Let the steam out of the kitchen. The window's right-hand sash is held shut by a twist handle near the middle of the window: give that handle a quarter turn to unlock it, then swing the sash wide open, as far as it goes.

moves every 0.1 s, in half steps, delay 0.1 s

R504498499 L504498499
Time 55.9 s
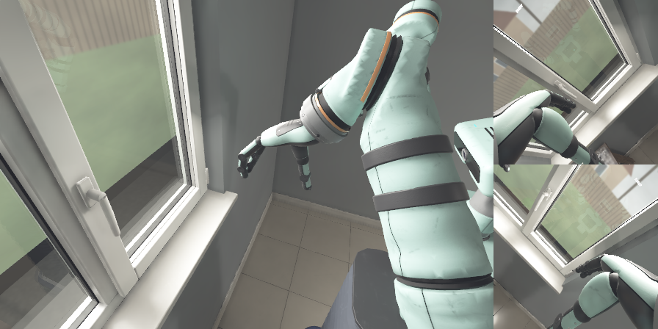C536 R557557391500600500406500535081t513490603i518589604m503590605e620551433 L514560329500600500594500465081t513510603i518411604m503411605e552564267

R508500503 L499500504499500504500t500494501i500506501m500506500
R513504510 L493506509493498509500t500489501i500511501m500512500
R525510521 L480516517486496518500t500488501i500512501m500512500
R537516533 L465530529480496529500t500488500i500511500m500512500
R546524544 L455542538473496538500t500489500i500511500m500512500
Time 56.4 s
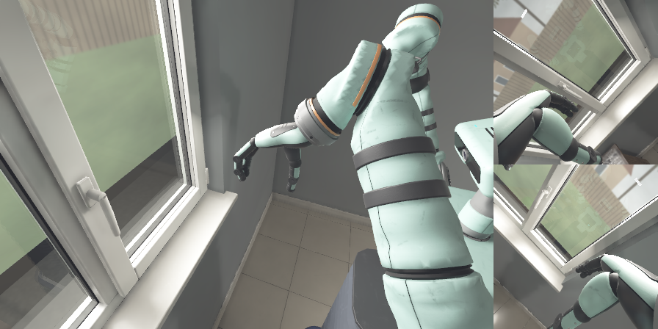C536 R563561396500600500406500535081t513490603i518589604m503590605e624553438 L507566333483598487594512467057t513495605i518427606m504426605e549566269

R553528551 L447550541468496545500t500493500i500505500m500507500
R560532555 L445554540466498549500t500490500i500505500
R564534556 L444556538466500549500t500499500i500502500m500502500
R564532554 L446556533466504549500t500497500i500503500m500502500
R561530550 L449556527466506549500t501485497i500511498m500508498
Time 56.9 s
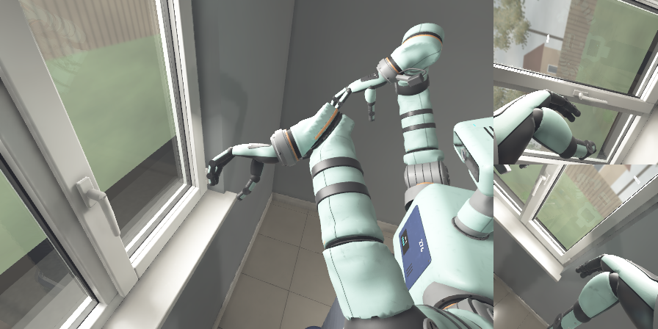C536 R577570410499600500406500535081t513490603i518589604m503590605e639562454 L491580342447575461583538459043t513488605i518433606m504432605e539575278

R554528545 L453556522466508545500t500499500i500502500m500502500
R548526540 L454558518465510543500
R538520531 L453558514465514541500
R529512520 L455558510465518539500i500498500
R517506510 L456558504464522535500
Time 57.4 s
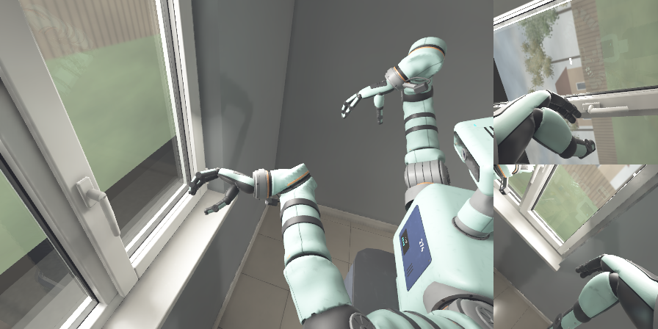C536 R589577422500600500406500535081t513490603i518589604m503590605e651572462 L475597348417528451556549433040t513487605i518435606m504434605e531589279

L454556500462526529500
L451552496459530526500e502514467
R501496496 L448548491458534520500
L446540489461534513500
L444534489463532509500
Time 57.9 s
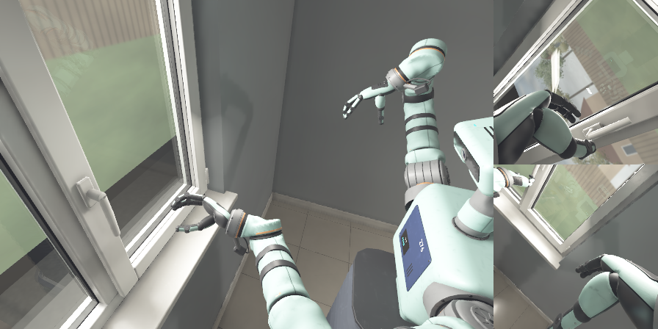C536 R590577421500600500406500535081t513490603i518589604m503590605e652573462 L462610348404497472527528408040t513487605i518434605m504434605e531594271

L438526488464530505500
L427518485468528500500e505496491
L421508484476522499500e499498506
L416498489484516498500
L420492490490510497500
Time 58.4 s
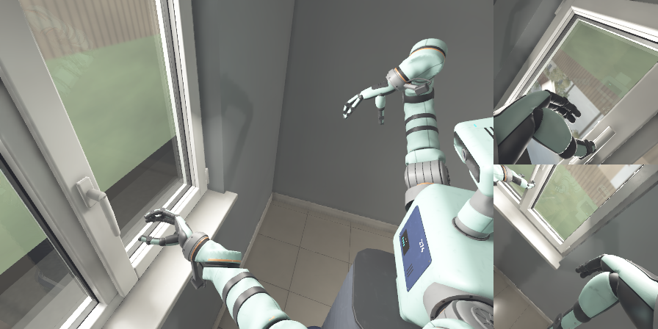C536 R590577421500600500406500535081t513490603i518589604m503590605e652573462 L441616346400491496504502400040t513487605i518434605m504434605e531595271

L432490493
L447486495
L457486498t500499500i500501500m500501500
L467488498t500494500i500505500m500505500
L479492497
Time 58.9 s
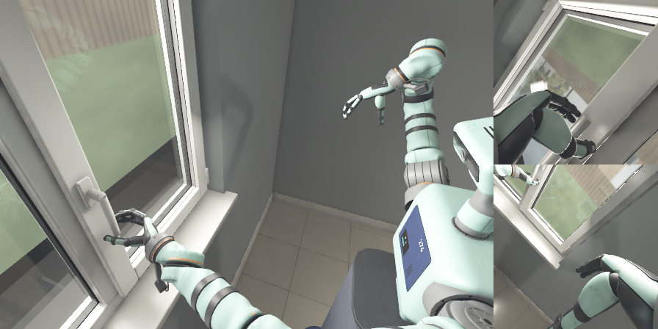C536 R589577422500600500406500535081t513490603i518589604m503590605e652573462 L426615345400492498502500400037t513486605i518436605m504436605e527603278

L492492497t500495500i500505500m500505500
L498494498t500495500i500506500m500505500
Lt500495500i500505500m500505500
Lt500495500i500506500m500505500
Lt500495500i500506500m500505500
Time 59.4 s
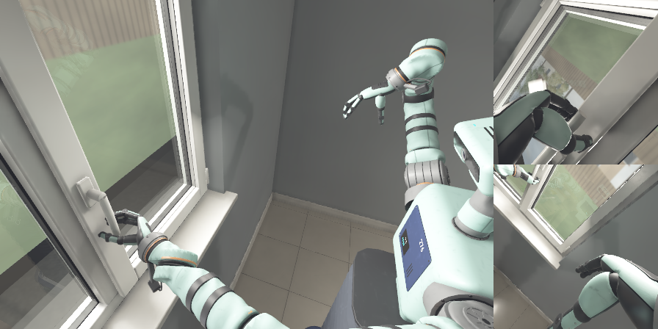C536 R590577421500600500406500535081t513490603i518589604m503590605e652573462 L424614345400492498502500400021t513478605i518444606m504444605e527605279

L504496499t500495500i500506500m500505500
Lt500495500i500506500m500505500
Lt500494500i500506500m500505500
Lt500494500i500506500m500505500
L504496497t500494500i500507500m500506500
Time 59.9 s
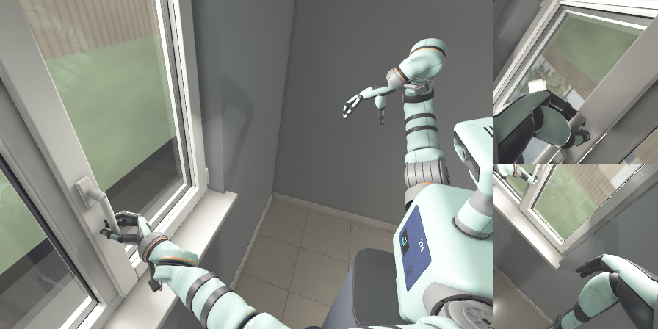C536 R590577422500600500406500535081t513490603i518589604m503590605e652573462 L425614345400492498502500400005t513470605i518453606m504452606e527605279

R506496497 L506494497t500494500m500506500
R506494497 L506492497t500496498i500505498m500501499
Lt501483493i498514494m500503497
L506494497t503472485i498521489m500506495
Lt504469482i498522488m500508495
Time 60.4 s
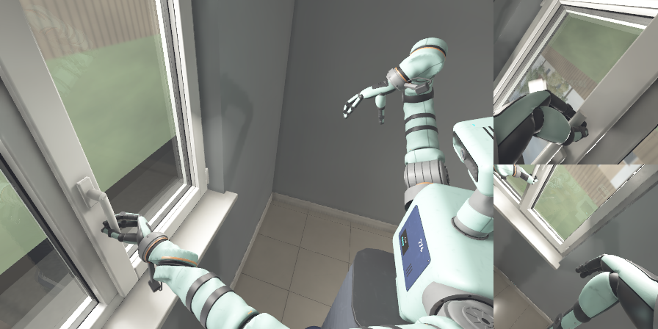C536 R590577421500600500406500535081t513490603i518589604m503590605e652573462 L425614345400492498502500400000t513464603i516456605m503458603e527604278

Lt504472484i499522488
L509494505504500497500t503475486
L511494511511500494500m501502499
L515494522521500491500
L519492534529500488500
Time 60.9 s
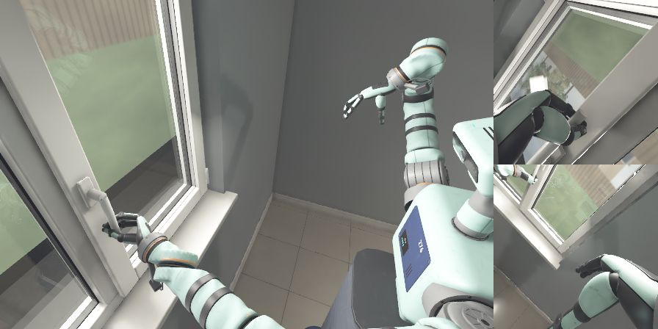C536 R589577420501600500406500535081t513490603i518589604m503590605e652573462 L425614345400498497503512401000t513465603i518459604m504462601e527605278

L524488543533500488500t504472485i498520489e498502518
R510500513 L529486553535502487500t505471484e498502518
L533482564535502487500
L536478570534502485500t505468483
L535474568534502485500
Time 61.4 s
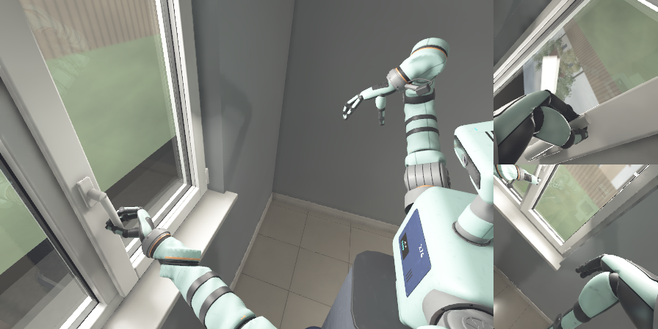C536 R589577419501600500406500535081t513490603i518589604m503590605e653574462 L426613350401510498506540409000t512468604i517462603m504463601e526607282

L532470562535500487500
L529466555535500487500
L528464545535500487500
L526460543535500487500
L526456545534500485500
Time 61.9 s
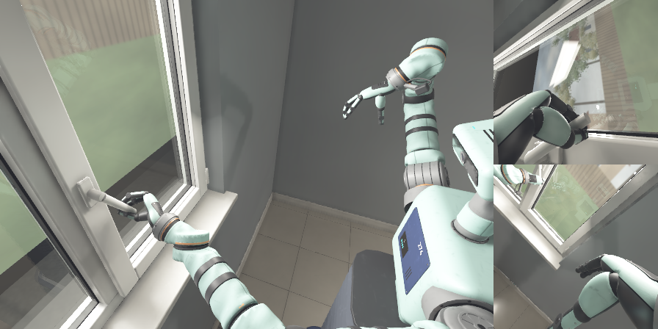C536 R588577420501600500406501535081t513490603i518589604m503590605e652573462 L429610358403522504512567426000t512469604i517462603m504463600e525610285

L528454543534500485500e499494524
R515498510 L527450539535500487500i499515491e499494524
L527448535535500487500e499494524
L524446529535500487500e499492524
L522444525535500487500
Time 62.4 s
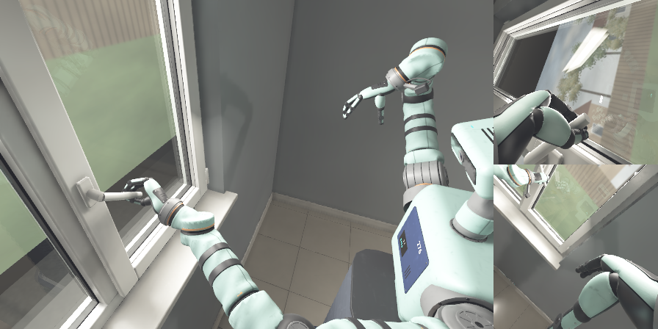C536 R589577421501600500406501535081t513490603i518589604m503590605e652573462 L431604365406532514522585451000t512469604i517462603m504463600e525611289

L521444521537500487500
L520442517537500487500
L518442516534500485500
L517442510533500488500
L517444506531500488500i499515491
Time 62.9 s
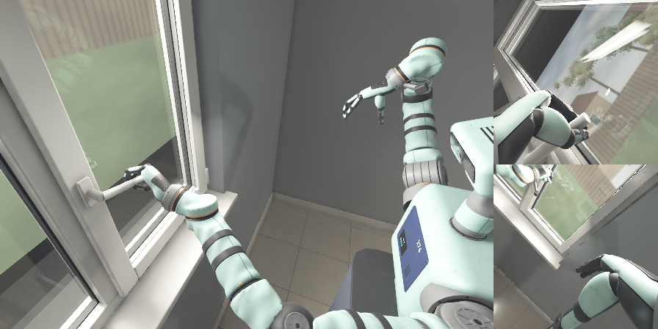C536 R589577421501600500406501535081t513490603i518589604m503590605e652573462 L433596368411537525533593481000t512469604i517462603m504463600e524612293

R510498503 L515448504527500490500
L514454502521500493500
L514462500513500494500
hold
hold
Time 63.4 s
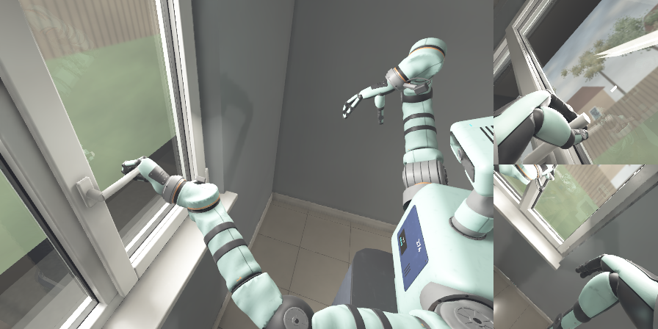C536 R589577421501600500406501535081t513490603i518589604m503590605e652573462 L433592369413538531539592496000t512469604i517462603m504463600e525612295

L522472497500498500500e500484502
L531474494498496500500e499484492
L551478491492492503500e500490482
L569484489488488504500
L587490486488484504500
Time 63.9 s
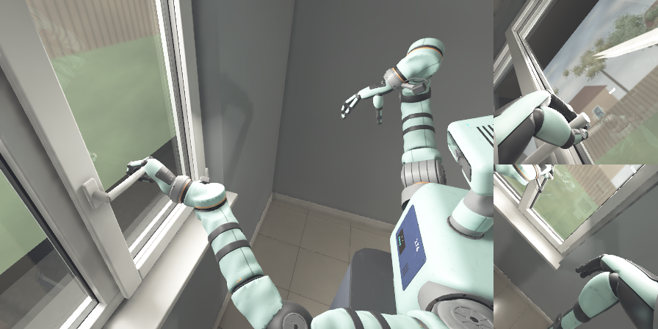C536 R588577421501600500406501535081t513490603i518589604m503590605e652573462 L439592367410537524537593494000t512468604i517461603m504462601e524612291

L597486489488482504500
L596486493492482501500t504469483
L591486498498482498500e499514510
L583486501502482498500e499516522
L579486504502482500500t504468483e500520528
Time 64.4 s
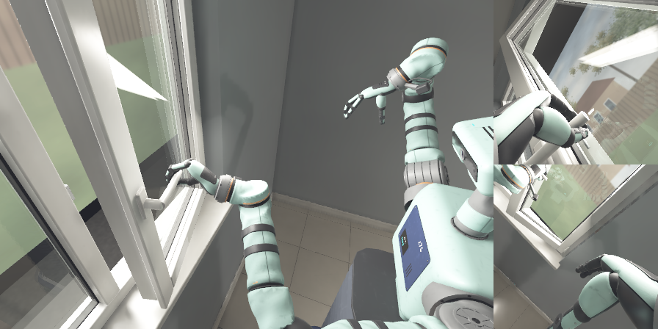C536 R589577421501600500406501535081t513490603i518589604m503590605e652572462 L464592365407536506536593497000t513467604i517460604m504462601e524618289

L578486508500482500500e499518540
L576486510500484500500e502520542
L570486511502486500500e504526542
L564486512502488500500e506522546
L558486510502488498500e506516544
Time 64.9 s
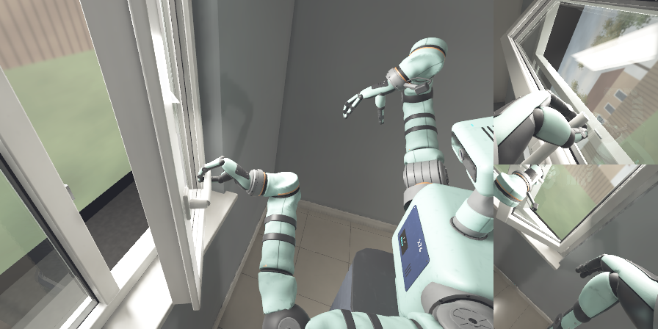C536 R589577421500600500406500535081t513490603i518589604m503590605e652573462 L480592367407536494536593503000t512467604i517460604m504462601e525625300

L552484511502490498500
L544486512500490500500
L540486511500492500500
L536486509502494498500
L531486508502494498500
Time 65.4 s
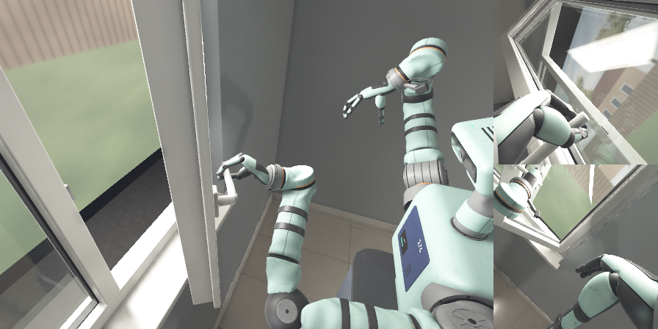C536 R589577421501600500406501535081t513490603i518589604m503590605e652573462 L489592369408536487536593506000t512467604i517460604m504462601e527629310

L527486506
L523486505500498500500
hold
hold
L508486501
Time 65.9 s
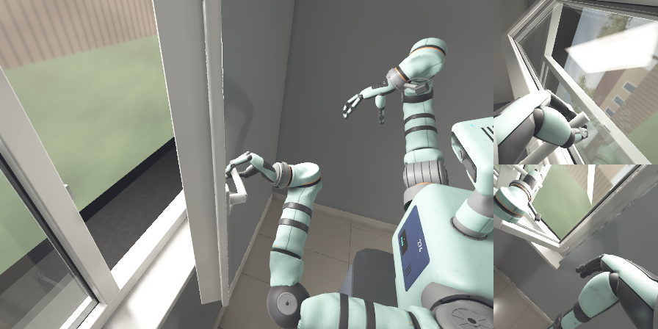C536 R589577421500600500406500535081t513490603i518589604m503590605e652573462 L492592370408536485535593507000t512467604i517460604m504462601e528630312

L508486501502500498500
hold
L506494499t503475488i499513493
L508492499t501491497i500505498
Lt500501500i500500499m500499500
L510490501t500501500i500499500m500498500
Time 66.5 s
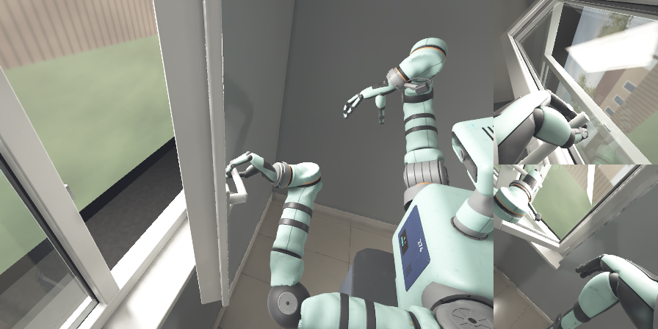C536 R590577422500600500406500535081t513490603i518589604m503590605e652573462 L492592370408536485536593508000t512471605i517460604m504462600e528631313

L510492499t500500499i500498500m500497501
L510494499t500499499i500497500m500497500
L510494499t500502499i500492500m500492501
L510494499t501509500i500485501m500484503
L514492498t501516500i500480502m500482504
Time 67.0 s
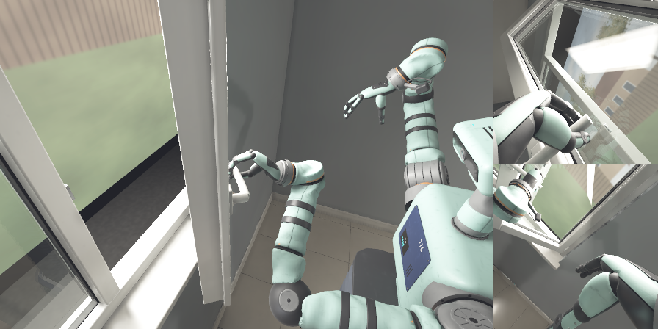C536 R590577422500600500406500535081t513490603i518589604m503590605e652573462 L494591371408537485536593508012t512477604i517451604m504452602e528631314

L516492500t501517499i500484501m500484503
L518492502t500507500m500489502
L522490501502500500500t499500500i500496500e504496512
L528486500504500499500t500497500
L534482496504504499500t500498500
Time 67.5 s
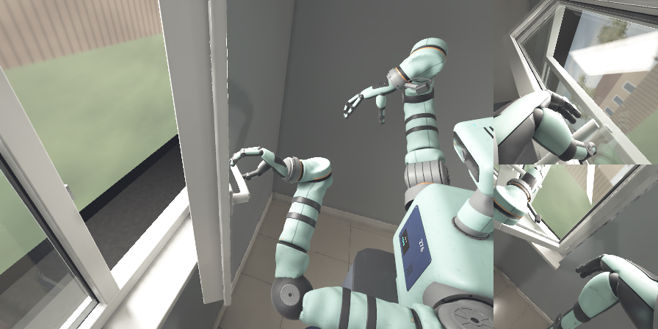C536 R590577422500600500406500535081t513490603i518589604m503590605e652573462 L500589372408537486536593509040t512488604i518435605m504435606e530631318

L541478487506510499500t500497500i500502500m500504499
L546472468510516497500t500492500i500508500m500509499
L545466446515524492500t500488500i500512500m500512500
L538460422519534489500t500489500i500512500m500512500e492516471
L529458403523538491500t500490500i500510500m500505500e491514463
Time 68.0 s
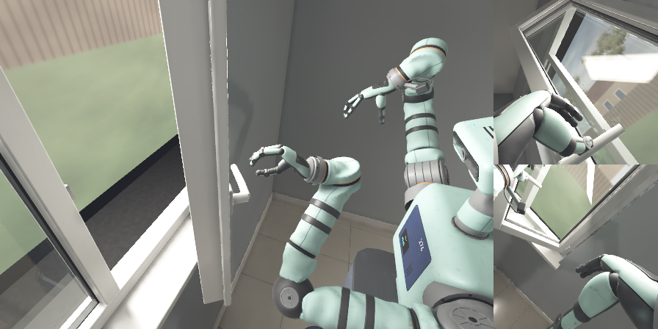C536 R590577422500600500406500535081t513490603i518589604m503590605e652573462 L511581362410543510544589511018t513477604i518446605m504447605e530634316

L512458393527538488500t500492500i500505500m500505500e491518461
L492462394528538486500t500497500i500504500e490516457
L471464401530538484500t500497500
L451466408530536482500t501495498i500505498m500502499
L433468420529536478500t500499500i500501500m500501500
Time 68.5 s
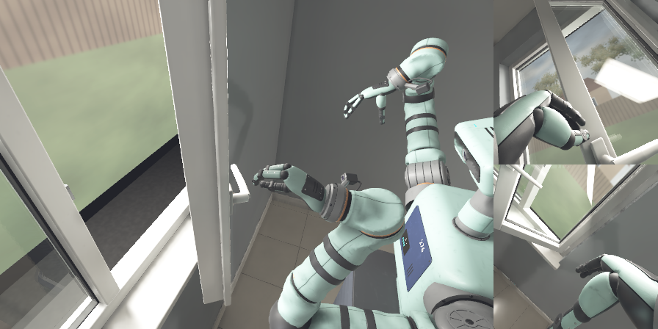C536 R590577422500600500406500535081t513490603i518589604m503590605e652573462 L507571336429546553561578514004t513469604i518453605m504452605e528638304

L420472432531538474500t500496499i500503499m500502499
L412476445531540472500t501492497i500505498m500504498
L406482458531540472500t500501500i500498500m499500500
L404486474529540474500t499503501
L406490488529540476500i500497501m500498501e495470509
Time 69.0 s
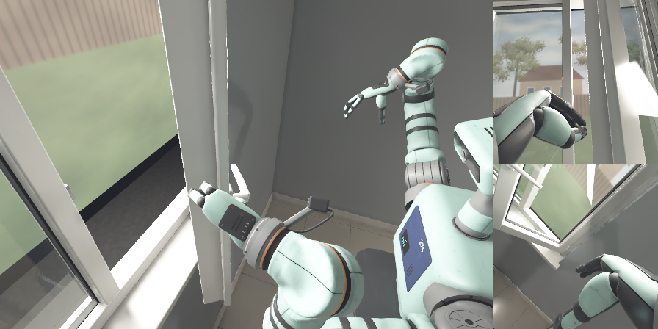C536 R590577421500600500406500535081t513490603i518589604m503590605e652573462 L483566324470540587583555503001t513467603i518454605m503453605e526634297

L412494506531538478500t500502501
L421496525531538478500
L441498542528536480500
L463500553524532483500
L483500551518526485500
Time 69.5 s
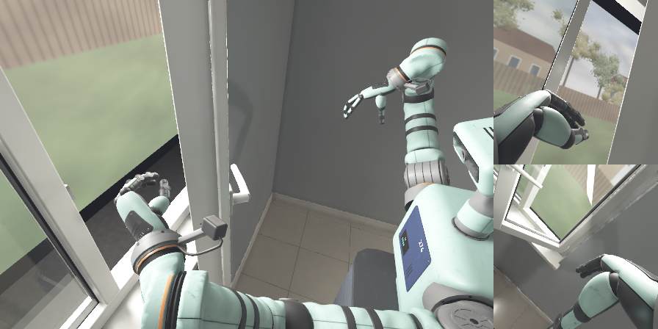C536 R590577421500600500406500535081t513490603i518589604m503590605e652573462 L464565333514514598591538482004t513469604i518452605m504453605e525624301

L497498541513518490500
L503498522507508495500
hold
hold
hold
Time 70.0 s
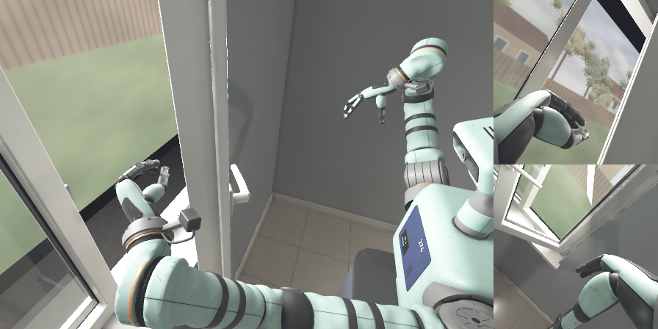C536 R590577421500600500406500535081t513490603i518589604m503590605e652573462 L464565337520508598591536478004t513469604i518452605m504453605e525623304

hold
hold
L502498500
L502498500
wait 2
L506496501500502500500
L513496506502506500500
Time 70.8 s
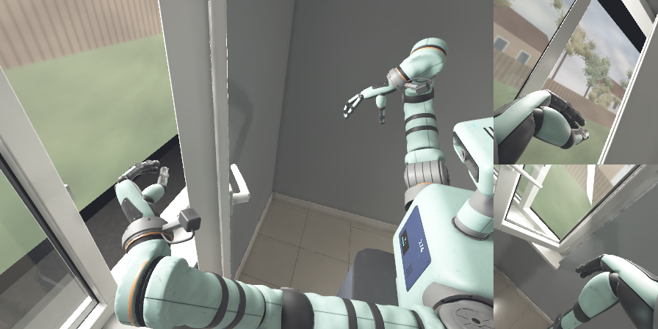C536 R590577421500600500406500535081t513490603i518589604m503590605e652573462 L464565337520508598591536478004t513469604i518452605m504453605e525623304

L522498511504508499500
L528498514504508499500e505512520
L536496513504506499500
L544496510502504500500
L551496507502502502500
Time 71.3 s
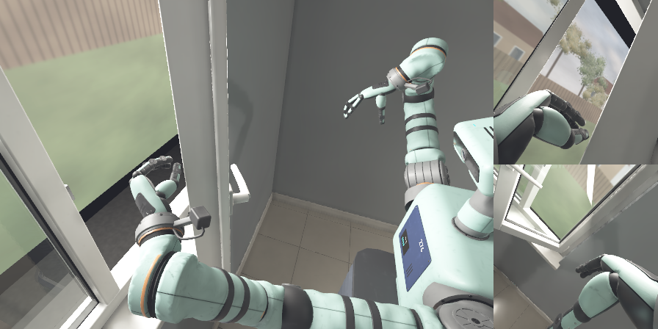C536 R590577421500600500406500535081t513490603i518589604m503590605e652573462 L471565341526505596590536474001t512466603i518452605m504453605e526628308

L562494508501500504500
L572496511499498504500t501505502
L578496512500496502500e513536519
L585494517500494502500t501506502e515536524
L591496520498492502500t501506501
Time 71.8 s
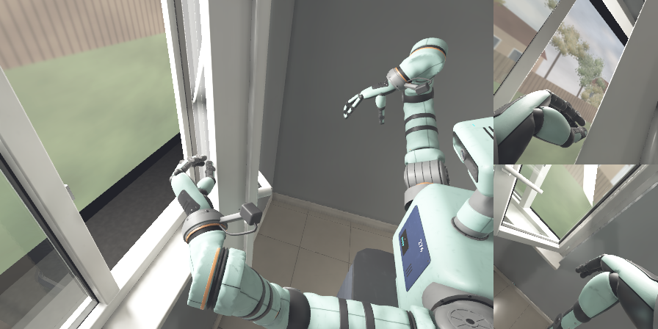C536 R590577421500600500406500535081t513490603i518589604m503590605e652573462 L489565344523505597590538477002t512467604i518452605m504453605e530638313

L594496526500492502500e509538495
L595496532500490502500t501505501
L598498535500490502500e505522493
L596498540500490502500e503512494
L593496544500490502500
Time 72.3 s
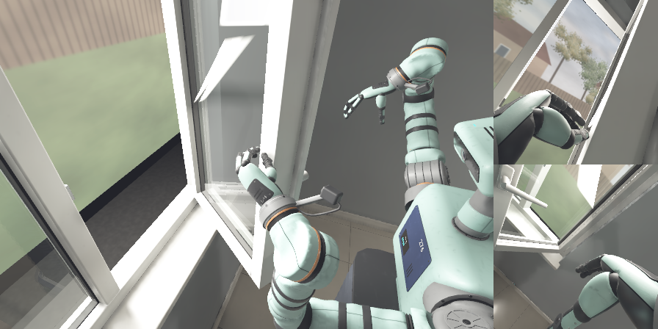C536 R590577421500600500406500535081t513490603i518589604m503590605e652573462 L517565354510506599591539488005t513470604i518452605m504453605e532646312

L587494545501490504500t500503501e502492512
L579496546501490504500t500502501e494486501
L573498547501492504500e498484514
L564498544501492504500e501478526
L558496541500492502500t500499500e496470515
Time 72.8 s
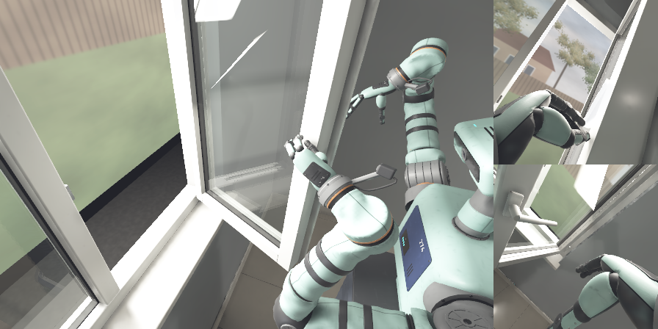C536 R590577421500600500406500535081t513490603i518589604m503590605e652573462 L536564366501505600591542497006t513471605i518452605m504453605e532641316

L551498538500494502500e498470516
L547498536500494502500e503474526
L541498533500494502500t500499499e503472522
L536496531498496502500e498470512
L532498526500496502500e502474514
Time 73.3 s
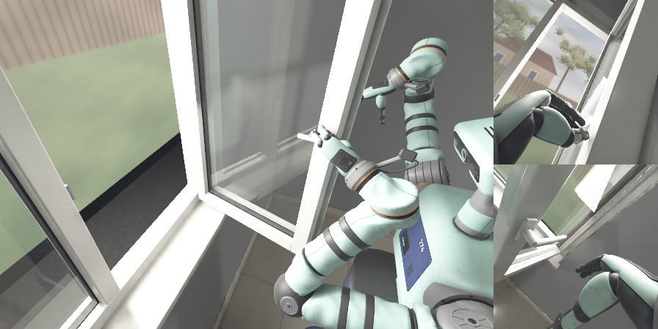C536 R590577422500600500406500535081t513490603i518589604m503590605e652573462 L548564377494505600590544503004t512469605i518452605m504453605e532633321

L527498523500496502500
L522496517500496500500
L518496514
L513498510500498500500
L510498511
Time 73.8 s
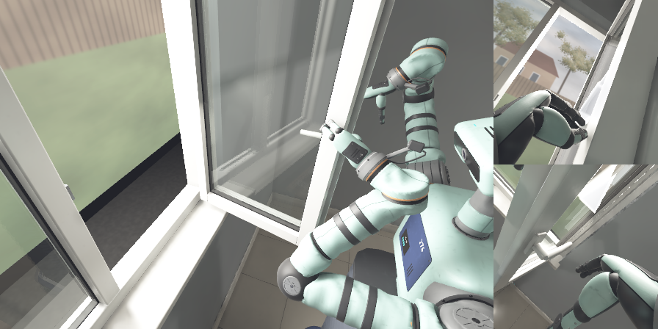C536 R590577421500600500406500535081t513490603i518589604m503590605e652573462 L554564382490504599590544507001t511466603i518452605m504453605e534630327

Lt502505502
L507498509
Lt503507503
Lt504508503
R504498503 L505496507t504509503
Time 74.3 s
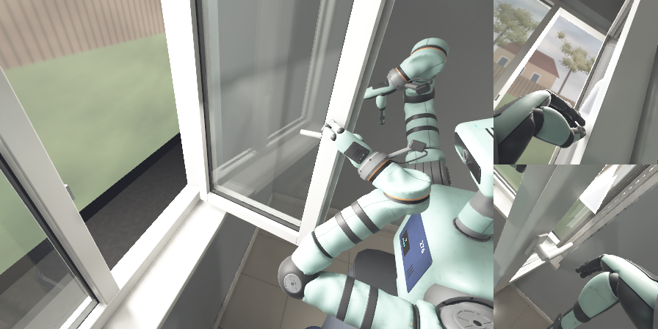C536 R590577421500600500406500535081t513490603i518589604m503590605e652573462 L554564382490504599589544507000t511464603i518452605m504453605e534630328

L497494496t504510503
L485490480t505514503i500497500m500497500
L465482448t504518501i500491500m500491500e478502453
L445476421t500514499i500486500m500486500
L447480422t497512498i500483500m500486500
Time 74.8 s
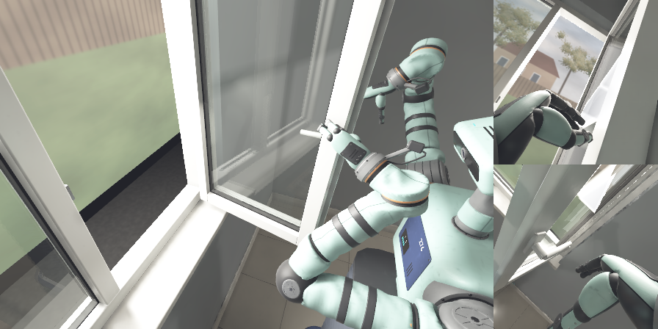C536 R590577423500600499406500535081t513490603i518589604m503590605e652573462 L548562376490505599589544507021t516480606i518447605m504447605e530630319

L462486441t497507499m500488500
L484490470
R504498501 L499496494
hold
hold
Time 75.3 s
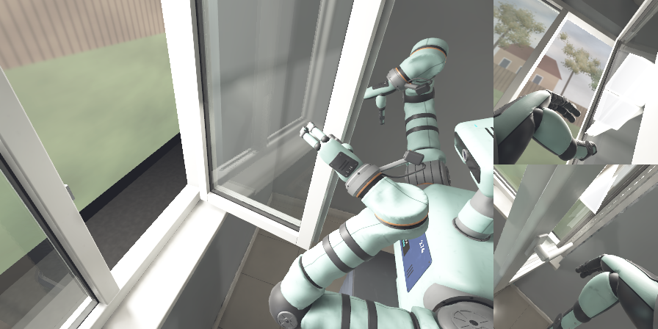C536 R590577421500600500406500535081t513490603i518589604m503590605e652573462 L541560365490505599589544507044t513489604i518432605m504433605e528631313

hold
hold
L499498492
L499498492
hold
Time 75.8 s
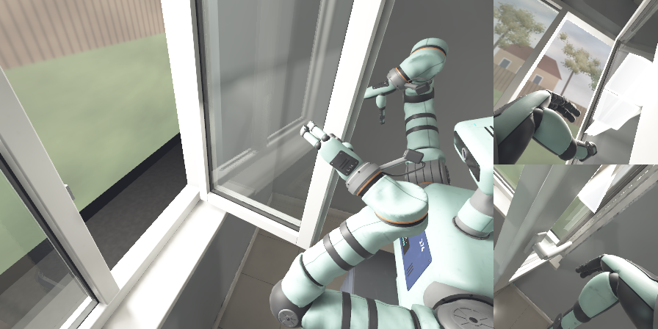C536 R590577421500600500406500535081t513490603i518589604m503590605e652573462 L541560366490505599589544507044t513489604i518432605m504433605e528631313

hold
hold
hold
L501496496
hold
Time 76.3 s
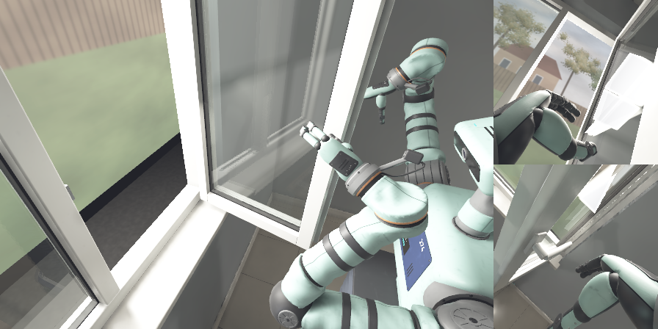C536 R590577422500600500406500535081t513490603i518589604m503590605e652573462 L541560366490505599589544507044t513489604i518432605m504433605e528631313

hold
hold
hold
hold
hold
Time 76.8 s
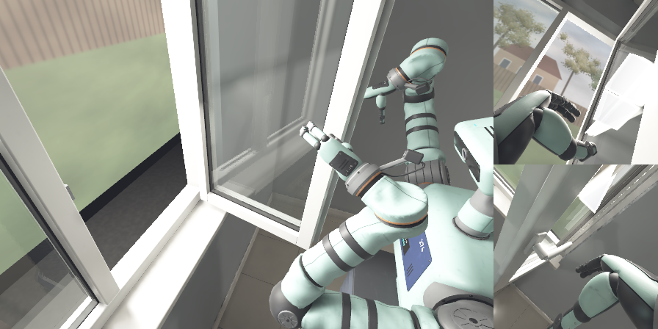C536 R590577422500600500406500535081t513490603i518589604m503590605e652573462 L541560366490505599589544507044t513489604i518432605m504433605e528631313

hold
hold
hold
hold
hold
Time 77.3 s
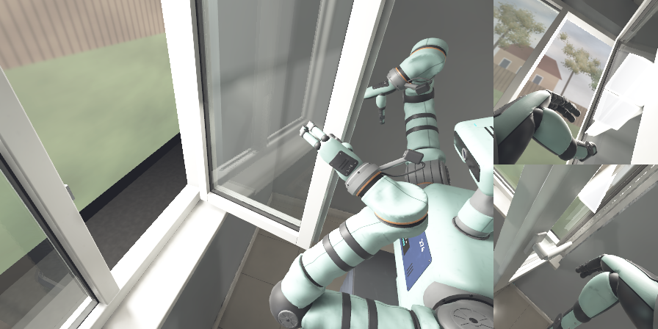C536 R590577422500600500406500535081t513490603i518589604m503590605e652573462 L541560366490505599589544507044t513489604i518432605m504433605e528631313

done
